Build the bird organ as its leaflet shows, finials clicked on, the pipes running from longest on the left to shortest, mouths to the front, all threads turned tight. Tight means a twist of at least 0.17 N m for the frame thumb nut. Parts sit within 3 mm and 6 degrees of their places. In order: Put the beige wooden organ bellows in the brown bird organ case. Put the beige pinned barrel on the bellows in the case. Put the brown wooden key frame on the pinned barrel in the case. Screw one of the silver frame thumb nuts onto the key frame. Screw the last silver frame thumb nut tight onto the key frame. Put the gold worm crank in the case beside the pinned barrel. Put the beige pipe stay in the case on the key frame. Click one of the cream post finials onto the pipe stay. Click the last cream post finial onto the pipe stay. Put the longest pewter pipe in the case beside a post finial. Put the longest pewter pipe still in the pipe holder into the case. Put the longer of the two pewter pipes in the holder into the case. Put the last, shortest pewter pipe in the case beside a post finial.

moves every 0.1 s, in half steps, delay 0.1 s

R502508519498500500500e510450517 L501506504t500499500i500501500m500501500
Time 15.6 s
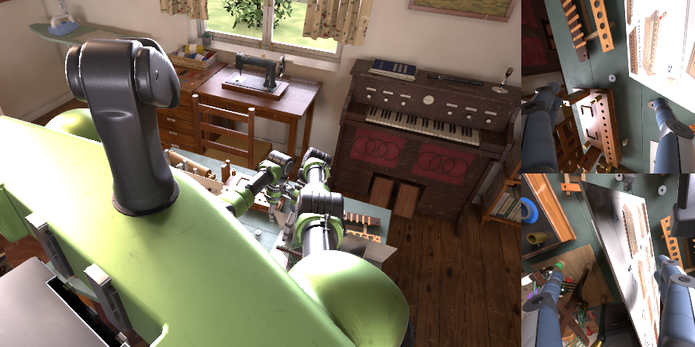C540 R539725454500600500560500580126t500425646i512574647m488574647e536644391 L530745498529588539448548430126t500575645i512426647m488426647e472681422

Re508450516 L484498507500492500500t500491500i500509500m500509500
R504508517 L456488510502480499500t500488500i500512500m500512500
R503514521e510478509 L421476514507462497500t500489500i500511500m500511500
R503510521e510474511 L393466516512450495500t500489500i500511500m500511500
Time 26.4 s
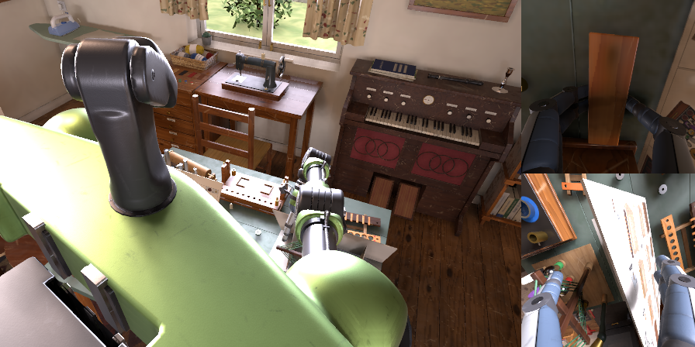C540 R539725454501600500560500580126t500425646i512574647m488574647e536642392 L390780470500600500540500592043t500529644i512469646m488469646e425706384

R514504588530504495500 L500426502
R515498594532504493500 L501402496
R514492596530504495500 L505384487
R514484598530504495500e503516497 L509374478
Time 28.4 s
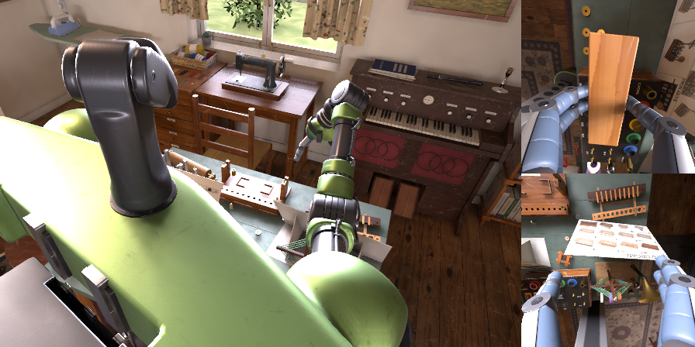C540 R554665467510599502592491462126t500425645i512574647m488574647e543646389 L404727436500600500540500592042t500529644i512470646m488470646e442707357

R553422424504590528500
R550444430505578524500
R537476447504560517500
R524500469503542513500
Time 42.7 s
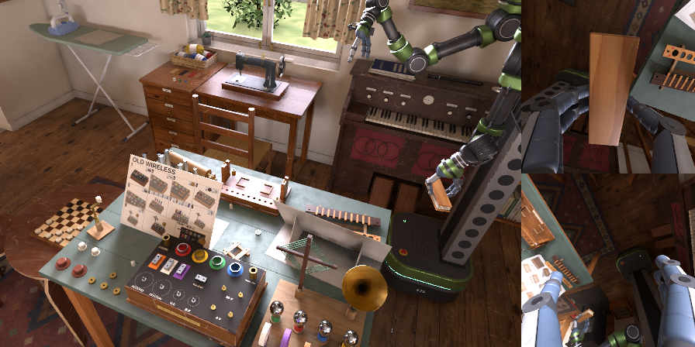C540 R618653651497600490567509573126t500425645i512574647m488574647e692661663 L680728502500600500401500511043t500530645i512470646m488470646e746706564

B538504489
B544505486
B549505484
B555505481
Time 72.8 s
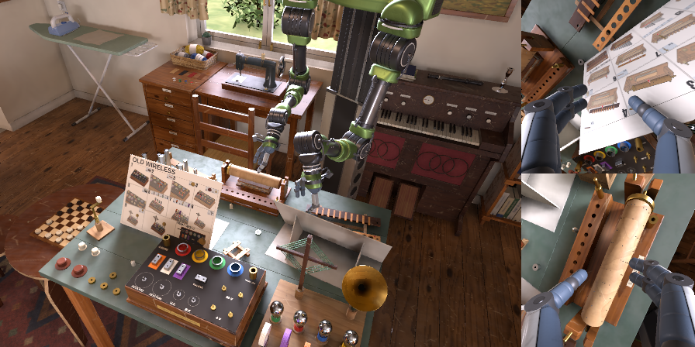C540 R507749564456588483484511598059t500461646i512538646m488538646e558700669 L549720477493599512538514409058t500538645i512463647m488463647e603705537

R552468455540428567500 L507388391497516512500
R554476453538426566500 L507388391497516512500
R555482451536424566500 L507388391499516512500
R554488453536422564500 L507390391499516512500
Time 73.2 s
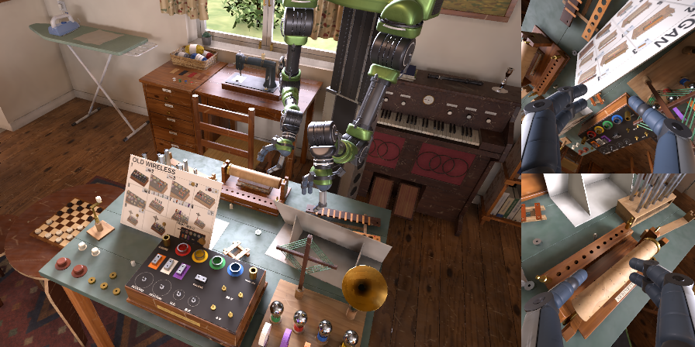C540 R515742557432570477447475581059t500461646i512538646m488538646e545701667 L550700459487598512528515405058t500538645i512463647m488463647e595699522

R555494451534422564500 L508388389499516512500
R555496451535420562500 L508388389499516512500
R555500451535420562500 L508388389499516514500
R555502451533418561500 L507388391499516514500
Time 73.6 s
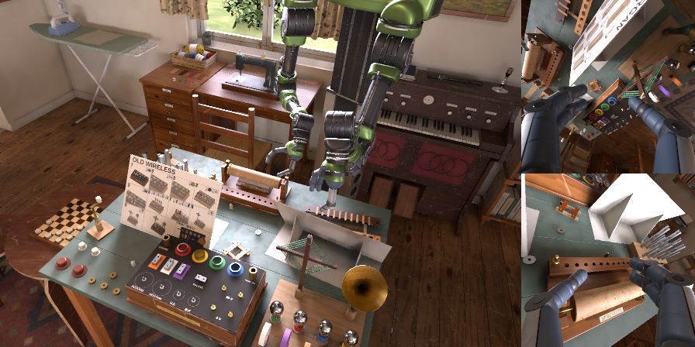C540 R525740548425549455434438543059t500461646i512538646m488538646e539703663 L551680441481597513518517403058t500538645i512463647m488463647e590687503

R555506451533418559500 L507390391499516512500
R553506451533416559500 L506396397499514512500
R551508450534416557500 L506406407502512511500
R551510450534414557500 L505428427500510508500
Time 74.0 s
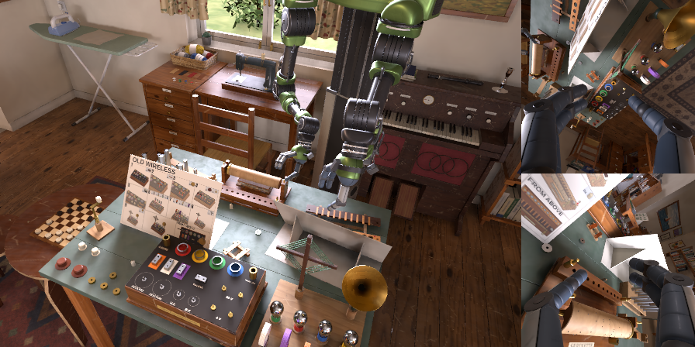C540 R534740540439535429452412498059t500461646i512538646m488538646e537704659 L552661424475596515507518402058t500538645i512463647m488463647e589671485

R551512448534414557500 L502450447501506506500
R551514448534414555500 L501474469499504504500
R549514448534414555500
R549514448535414553500
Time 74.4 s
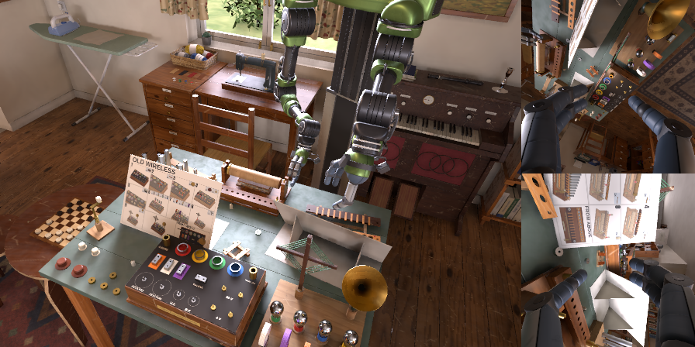C540 R544741530472536411499407463059t500461646i512538646m488538646e539705653 L553652416473595517503518402058t500538645i512463647m488463647e590660476

R550516446537412554500
R550518446537412552500
R550522444539412552500
R552524445539414552500
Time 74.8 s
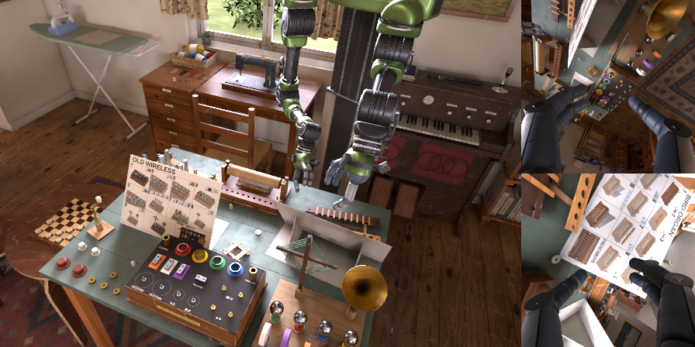C540 R553744523501549413542421456059t500461646i512538646m488538646e541707646 L553652416473595517503518402058t500538645i512463647m488463647e590660476

R552526445541414553500
R552526445541414551500
R550530444543414551500
R550534444545416552500
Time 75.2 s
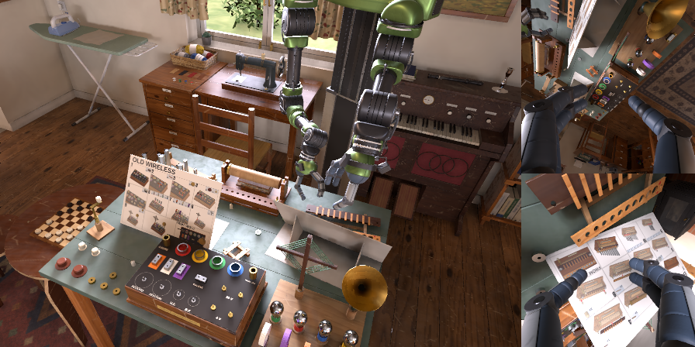C540 R562748514522571434582449473059t500461646i512538646m488538646e545708629 L553652416473595517503518402058t500538645i512463647m488463647e590660477

R552538445545416552500
R549542448548418550500
R546548451548420550500
R539550458545428546500
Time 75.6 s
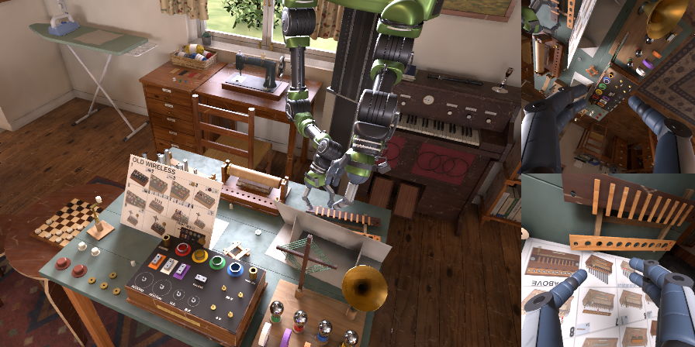C540 R571755506522592468598480509059t500461646i512538646m488538646e551704607 L553652416473595517503518402058t500538645i512463647m488463647e590660477

R533552467540436540500
R520546478531452532500
R511536486523466524500
R504524491513482513500
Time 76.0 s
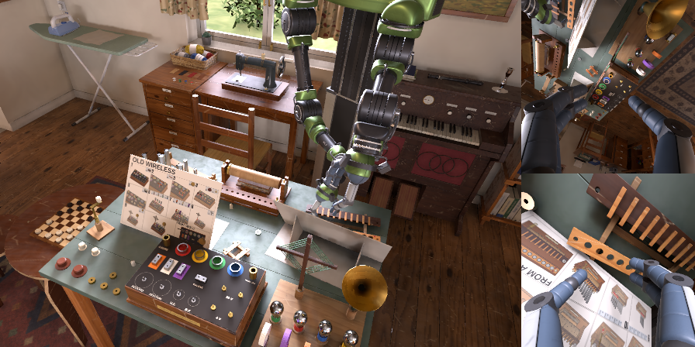C540 R575762502506600495591497541059t500461646i512538646m488538646e559696590 L553652416473595517503518402058t500538645i512463647m488463647e590660477

hold
R501508496
hold
hold
hold
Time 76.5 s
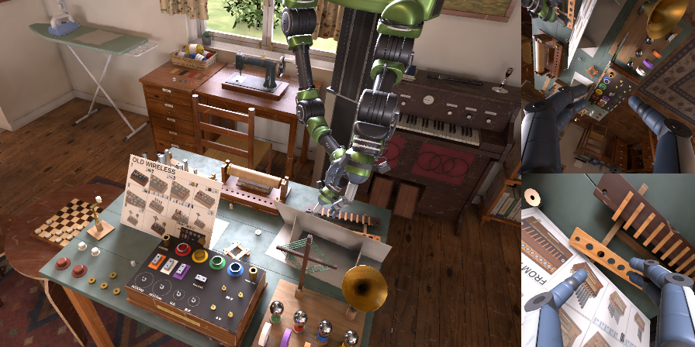C540 R575764501502600500589498546059t500461646i512538646m488538646e561693586 L553652416473595517503518402058t500538645i512463647m488463647e590660477

hold
L500506492
hold
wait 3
B502497506
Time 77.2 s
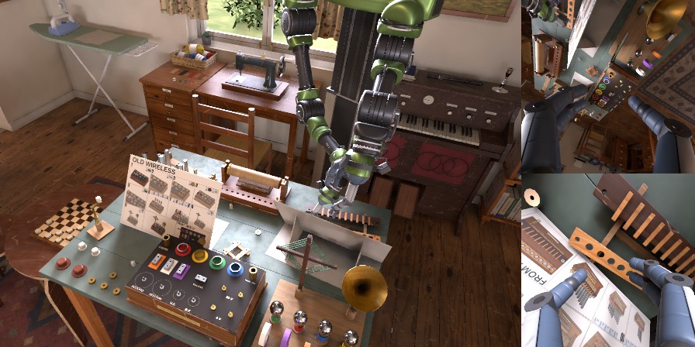C540 R575764501502600500589498546059t500461646i512538646m488538646e561694586 L553653415473595517503518402058t500538645i512463647m488463647e590660477

B505493517
L497504493 B508488531
B511483542
B514479553
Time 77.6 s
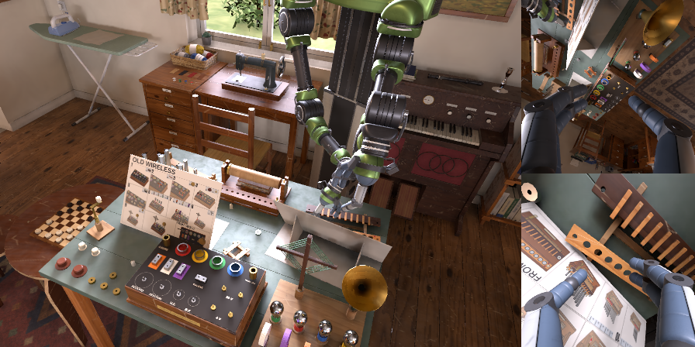C540 R578764501502600500586498551059t500461646i512538646m488538646e558694585 L561653414472595515509518402058t500538645i512463647m488463647e595660478

B517476562
B520473569
B521471574
B522471576
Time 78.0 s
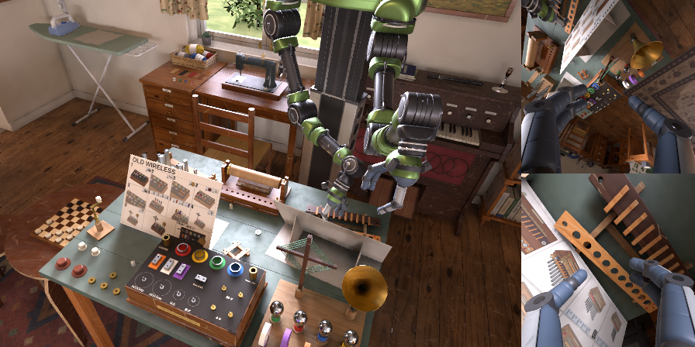C540 R586764502502600500575499566059t500461646i512538646m488538646e549694580 L585652413469595509527518406058t500538645i512463647m488463647e608659482

B523471577
B524471575
B524472573
B525474571
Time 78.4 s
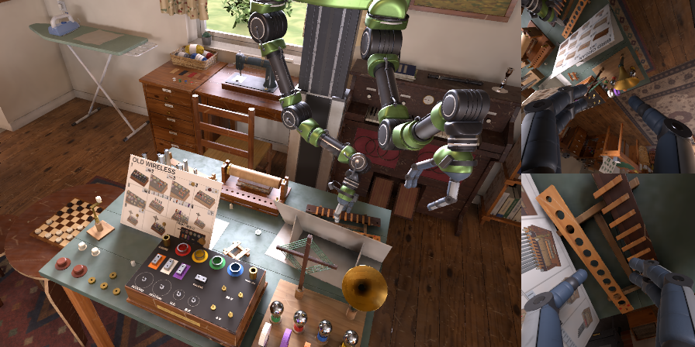C540 R595764504501600501560499580059t500461646i512538646m488538646e542694575 L612653417468595503545518413058t500538645i512463647m488463647e616659488

B521477562
B515479552
B509483542
L515500514 B505488532
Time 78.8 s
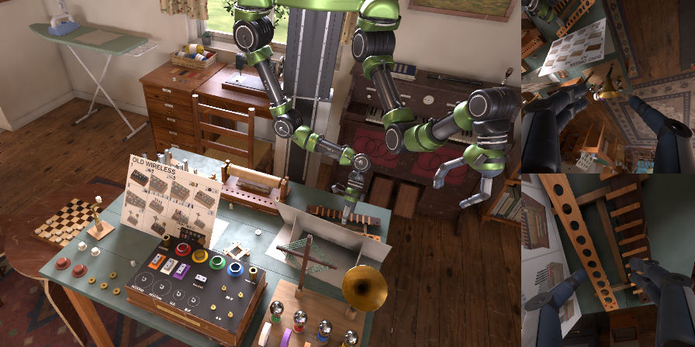C540 R599764504502600501544498590059t500461646i512538646m488538646e534696567 L632653421469595497561518423058t500538645i512463647m488463647e625661495

B501494520
B498497511
B495490515
B493477531
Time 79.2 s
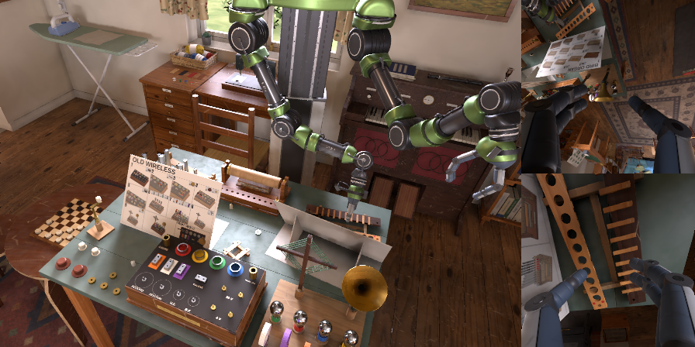C540 R603765507501600501538499593059t500461646i512538646m488538646e534695565 L642653427468595495566518427058t500538645i512463647m488463647e629661499

B492465546
B492462549
B493468539
B496483521
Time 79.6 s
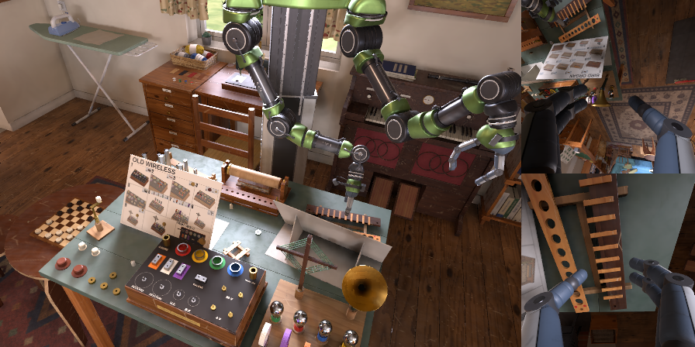C540 R602764519501600501527499596059t500461646i512538646m488538646e525696568 L650653444469595491574518435058t500538645i512463647m488463647e627661513

hold
hold
hold
hold
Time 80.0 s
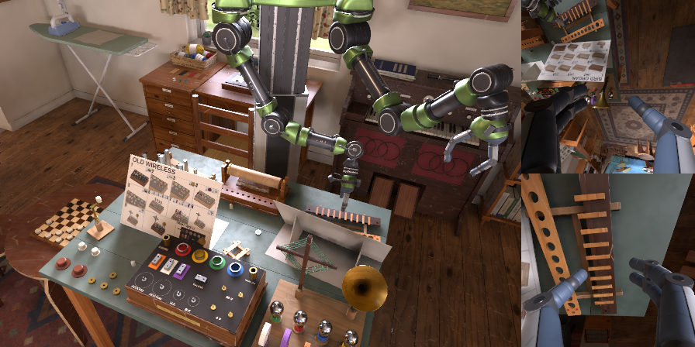C540 R600764522501600501523499597059t500461646i512538646m488538646e524695568 L651653449469595490576518438058t500538645i512463647m488463647e627660518

hold
hold
hold
hold
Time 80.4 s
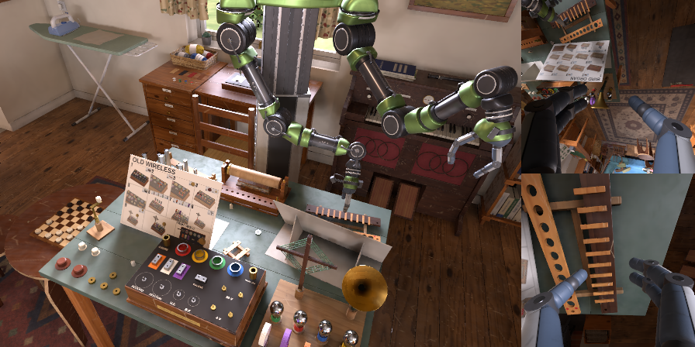C540 R601764522501600501523498597059t500461646i512538646m488538646e523696568 L651653449469595490576518438058t500538645i512463647m488463647e627661517

hold
hold
hold
hold
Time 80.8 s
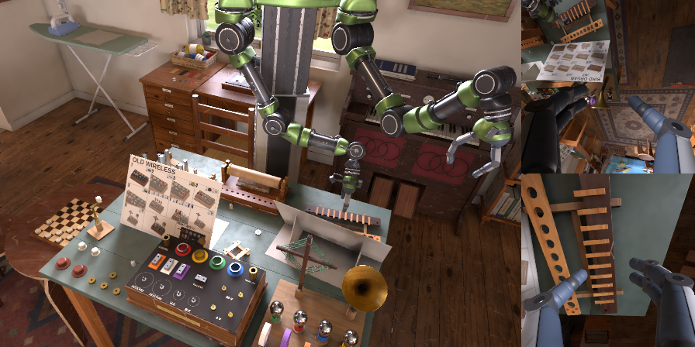C540 R601765522501600501523498597059t500461646i512538646m488538646e523695568 L652653448469595490576518438058t500538645i512463647m488463647e627661517

R494520492500502500500t500495500i500505500m500505500 L493498503
R493540484
R495548485501504502500
R498542491
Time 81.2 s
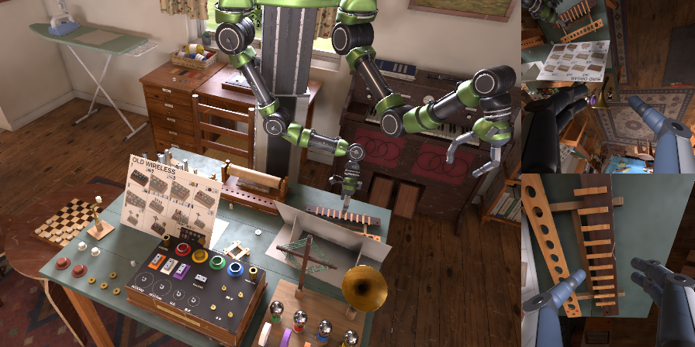C540 R600768521501600501524498597067t500457646i512541646m488541646e525694567 L651653449469595490576518438058t500538645i512463647m488463647e627661517

R499528498
R498514500
hold
hold
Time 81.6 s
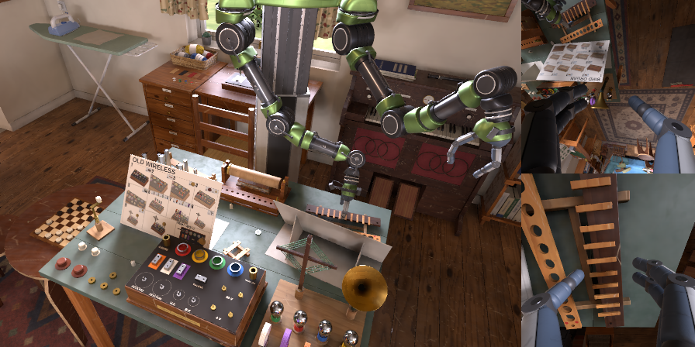C540 R600773520500600502525498597068t500457646i512542646m488542646e526693566 L652653448469595490576518438058t500538645i512463647m488463647e627661517

hold
hold
hold
hold
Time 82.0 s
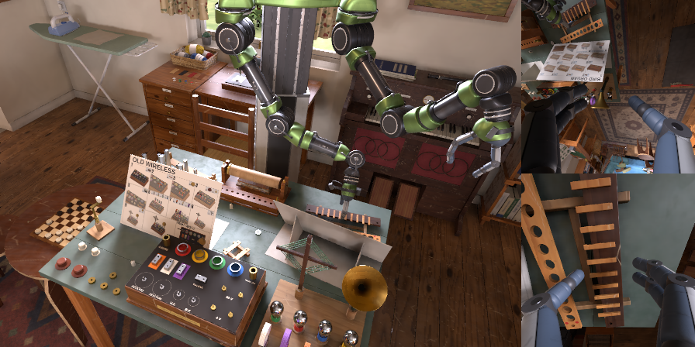C540 R600773520500600502525498597068t500457646i512542646m488542646e526693566 L651653449469595490576518438058t500538645i512463647m488463647e627661517

hold
R496500501
hold
hold
hold
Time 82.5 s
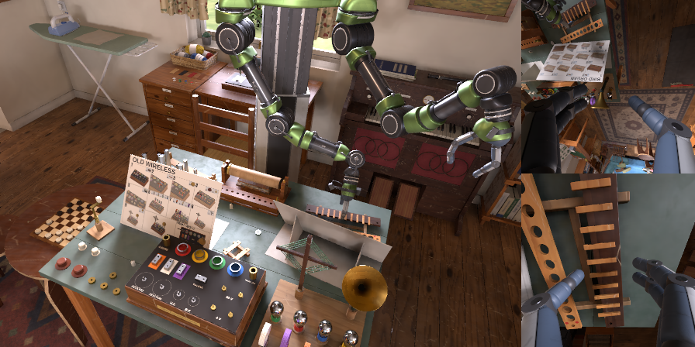C540 R600772520500600502525498597068t500457646i512542646m488542646e526694566 L651653449469595490576518438058t500538645i512463647m488463647e627661517

R500518500500498500500
R500536500
R500544500
R498540500
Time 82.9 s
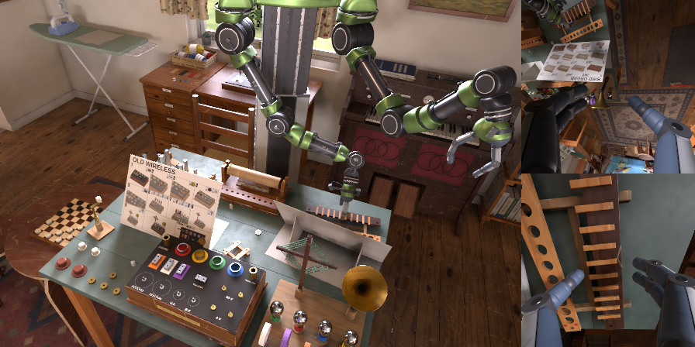C540 R600775520500600502524498597068t500457646i512542646m488542646e527693566 L651653449469595490576518438058t500538645i512463647m488463647e627661517

R498526500
R498514500
hold
hold
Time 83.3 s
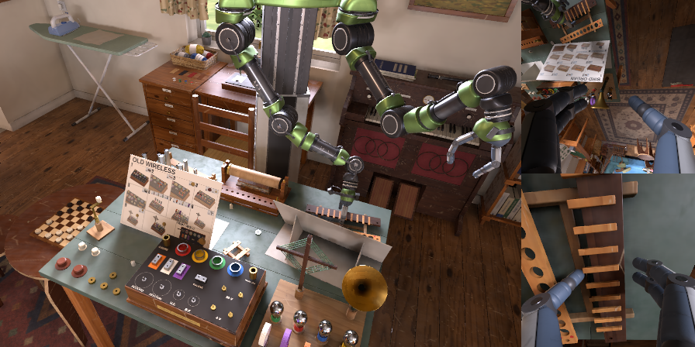C540 R600780520500600502524498597068t500457646i512542646m488542646e529691565 L651653449469595490576518438058t500538645i512463647m488463647e627661517

hold
Rt500505500i500495500m500495500
hold
Rt500505500i500495500m500495500
Rt500505500i500495500m500495500
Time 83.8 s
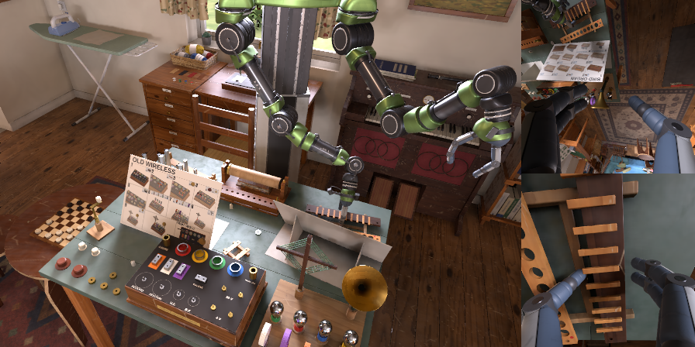C540 R600780520500600502524498597062t500460646i512539646m488539646e529691565 L651653449469595490576518438058t500538645i512463647m488463647e627661517

Rt500505500i500495500m500495500
Rt500505500i500495500m500495500
Rt500505500i500495500m500495500
Rt500505500i500495500m500495500
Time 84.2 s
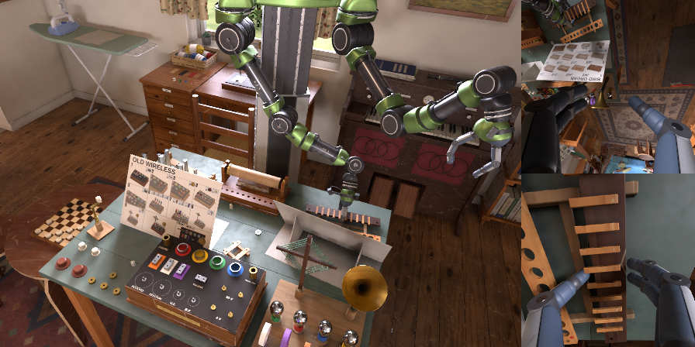C540 R600780520500600502524498597050t500466646i512533646m488533646e529691565 L651653449469595490576518438058t500538645i512463647m488463647e627661517

Rt500501500i500495500m500495500
Ri500501500m500495500
Rm500495500
Rm500499500
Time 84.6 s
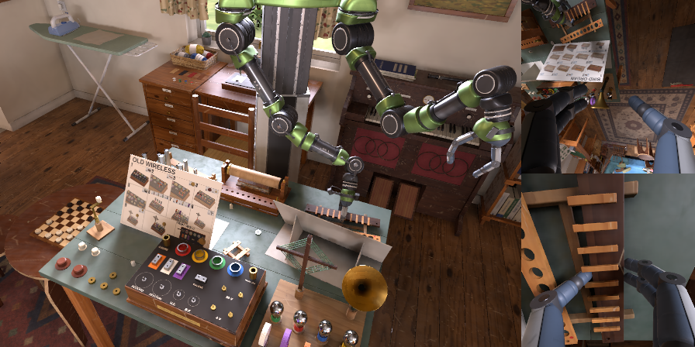C540 R600780520500600502524498597044t500468646i512530647m488529647e529691565 L651653449469595490576518438058t500538645i512463647m488463647e627661517

Rt500508498i500494499m500496499
Rt500515496i500488498m500491498
Rt500519495i500485497m500487497
Rt500516495m500486496
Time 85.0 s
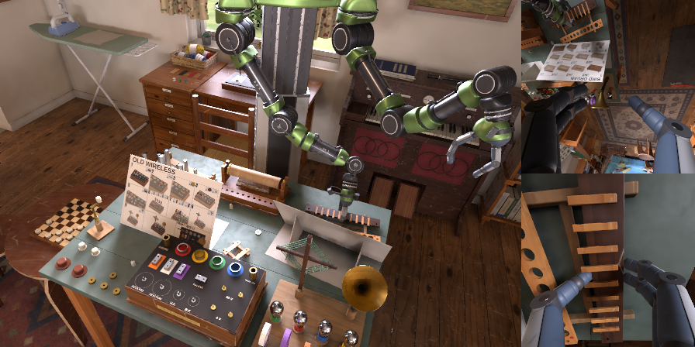C540 R600780520500600502524498597039t500471645i512528646m488527647e529691565 L651653449469595490576518438058t500538645i512463647m488463647e627661517

R500488500t500516496i500487497m500485496
R500466500
R493438503
R484414507500502500500
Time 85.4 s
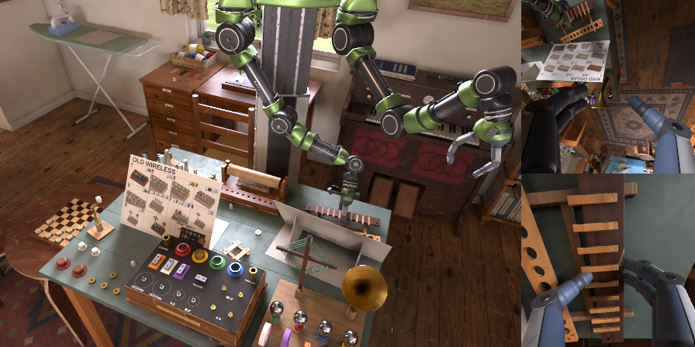C540 R600778520500600502524498597038t500472645i512528646m488527647e528692565 L651653448469595490576518438058t500538645i512463647m488463647e627661517

R468400513
R452396521500504500500
R433400529500504500500
R415406537500504500500
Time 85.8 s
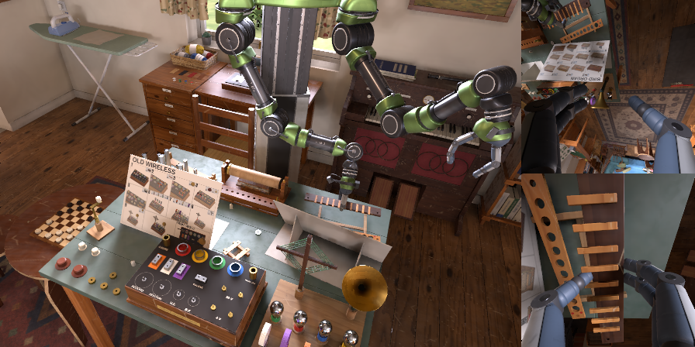C540 R596762521500600502525498597038t500471645i512528646m488527647e519698569 L651653448469595490576518438058t500538645i512463647m488463647e627661517

R399416544500504500500
R388424549500504500500
R381434552501504502500
R376442553501504502500
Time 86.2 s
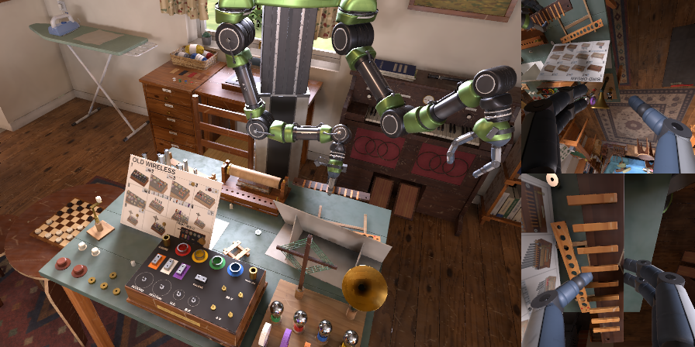C540 R580747528501600501528498596038t500471645i512528646m488527647e504704575 L651653449469595490576518438058t500538645i512463647m488463647e627661517

R372452556501506502500
R369460557
R367468557500506502500
R365476557
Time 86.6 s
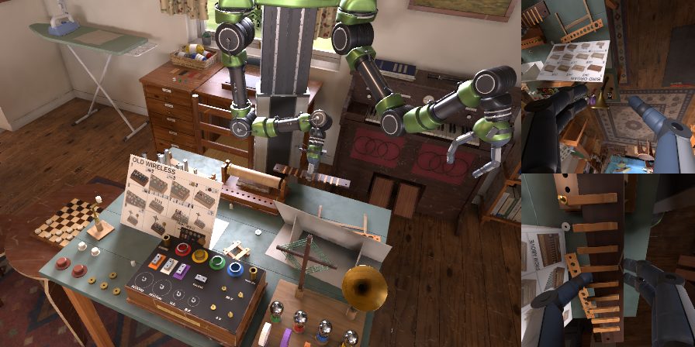C540 R559737538501600502531498595038t500471645i512528646m488527647e486708582 L651653449469595490576518438058t500538645i512463647m488463647e627661517

R363484558501506502500
R363490558
R363498558502504500500
R365508558500504500500
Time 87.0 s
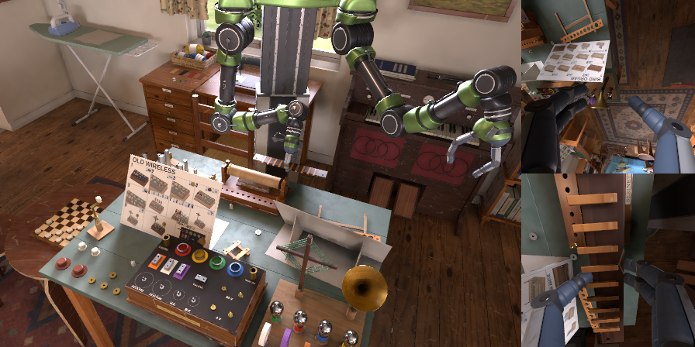C540 R536733548501600502534498594038t500471645i512528646m488527647e464706590 L651653449469595490576518438058t500538645i512463647m488463647e627661517

R367522557500506500500
R370538554
R389556546501504502500
R416572534501504502500
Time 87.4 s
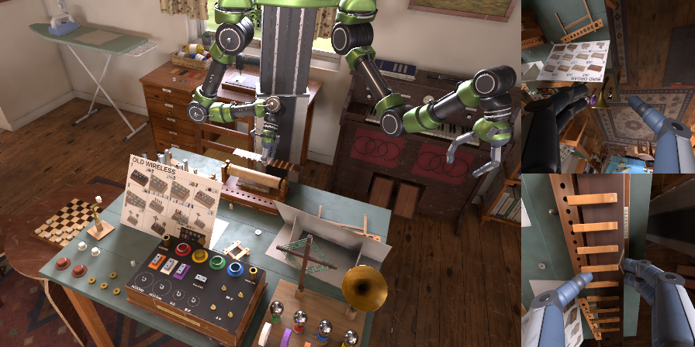C540 R514736558501600502536498593038t500471645i512528646m488527647e437697596 L651653449469595490576518438058t500538645i512463647m488463647e627661517

R448572521
R475562511
R489542504
R498522500
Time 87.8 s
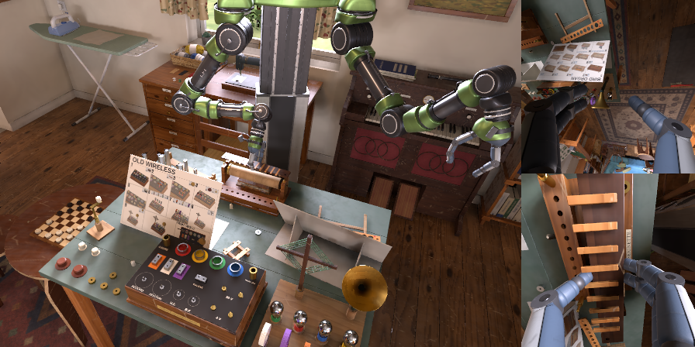C540 R502747562500600502538498593038t500471645i512528646m488527647e425689597 L651653449469595490576518438058t500538645i512463647m488463647e627661517

hold
hold
hold
hold
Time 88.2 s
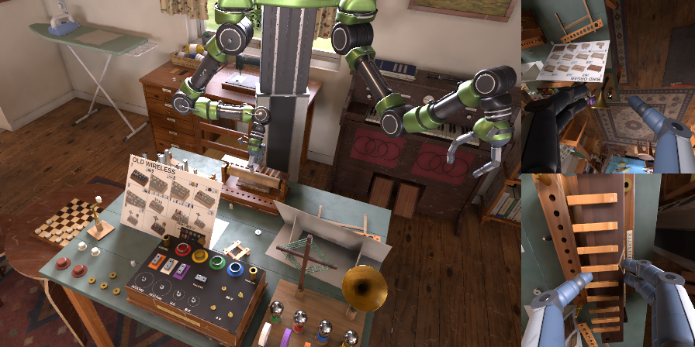C540 R502750562500600502538498593038t500471645i512528646m488527647e425689597 L651653449469595490576518438058t500538645i512463647m488463647e627661517

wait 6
R496504499
hold
hold
hold
R495504497500498498500
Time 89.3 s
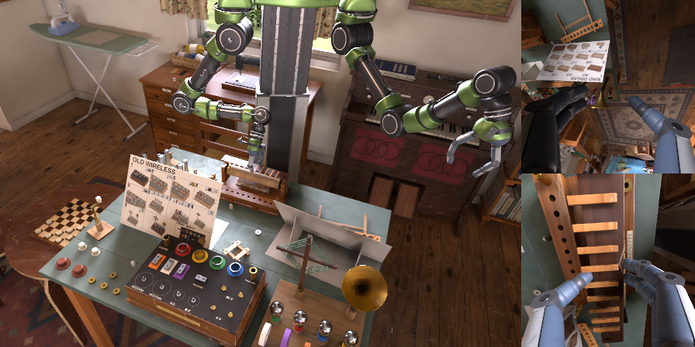C540 R502750562500600502538498593038t500471645i512528646m488527647e424689597 L651653449469595490576518438058t500538645i512463647m488463647e627661517

R493508496503494497500
R493514496503494497500
R494520499
R496526499
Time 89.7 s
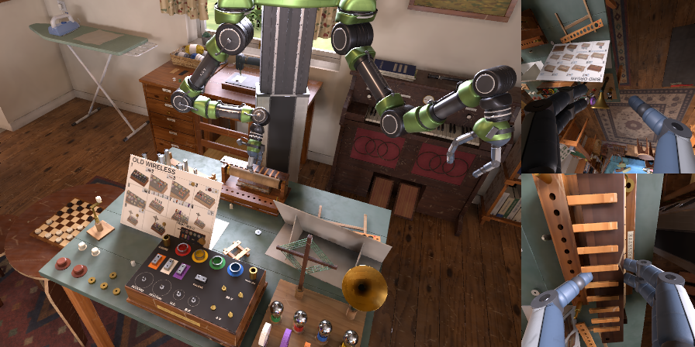C540 R502751562501600503535497593038t500471645i512528646m488527647e424688600 L651653449469595490576518438058t500538645i512463647m488463647e627661517

R499528498
R499526498
R499520498
hold
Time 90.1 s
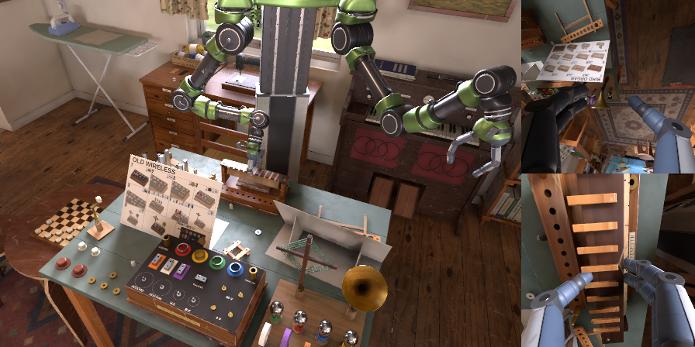C540 R502755562502600503535496594038t500471645i512528646m488527647e424688600 L651653449469595490576518438058t500538645i512463647m488463647e627661517

R498506500
Rt500515496i500486496m500484495
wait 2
Rt500508498i500493498m500492498 Lt500492500i500509500m500509500
Rt500501500i500500501m500500501 Lt500488500i500512500m500512500
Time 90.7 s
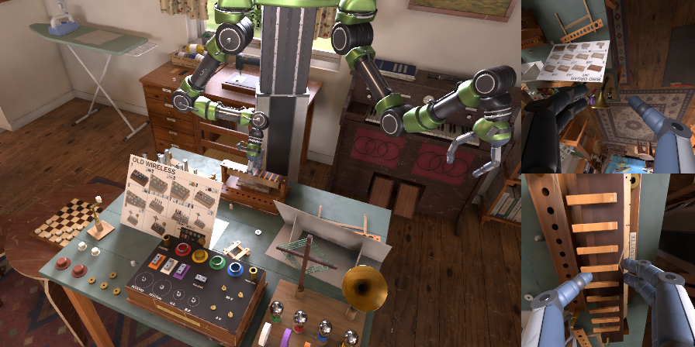C540 R501756562502600503535496594038t500471645i512527646m488526646e424688600 L651653449469595490576518438058t500538645i512463647m488463647e627661517

Rt500499500i500502500m500502500 Lt500495500i500504500m500504500
Rt500498500i500503500m500503500 Lt500494499i500505499m500505499
Rt500496500i500504500m500503500 Lt500497500i500504500m500504500
Rt500492500i500507500m500509500 Lt500495499i500505499m500505499
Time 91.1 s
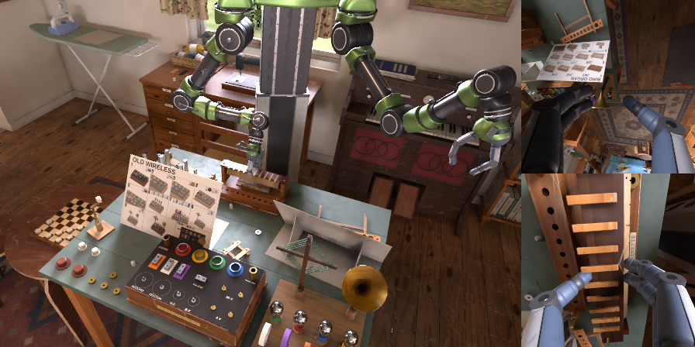C540 R501756562502600503535496594042t500469645i512530646m488529647e424688600 L651653449469595490576518438041t500529645i512471647m488471647e627661517

Rt500487500i500510500m500511500 Lt500488497i500510498m500510498
Rt500487500 Lt500497499i500503499m500503499
Rt500495500 Lt500492498i500507498m500507498
Rt500500501 Lt500505502i500496501m500496501
